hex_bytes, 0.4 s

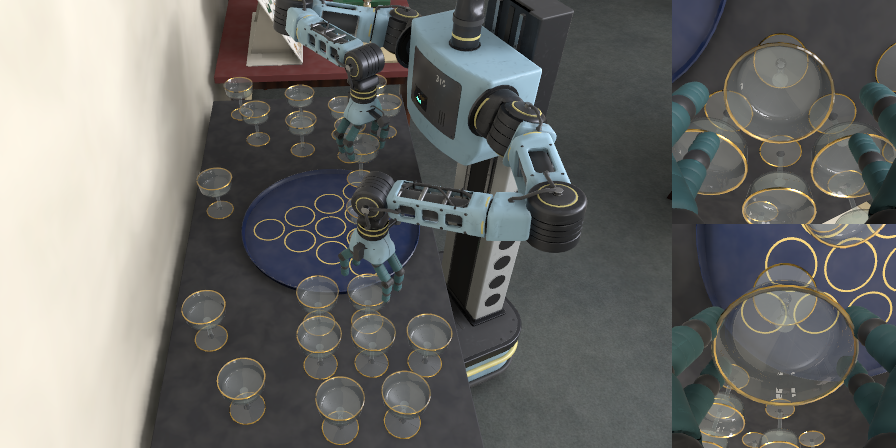R 53 871 1191, 0 100 0, -83 0 -55, 68, tips 19 -41 131, 19 43 131, -19 44 131, -19 -44 131. L 60 935 827, 0 100 0, 75 0 -67, 91, tips 19 54 131, 19 -54 131, -19 -53 131, -19 54 131. Base. Camera 1080, -1 69 73, 100 1 0

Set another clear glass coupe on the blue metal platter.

882844ADD8008008008688008008008007EB7F58007EA7F480080E7FF7F27F48FF8008008002F5800800800800800800800800800800800800800800800
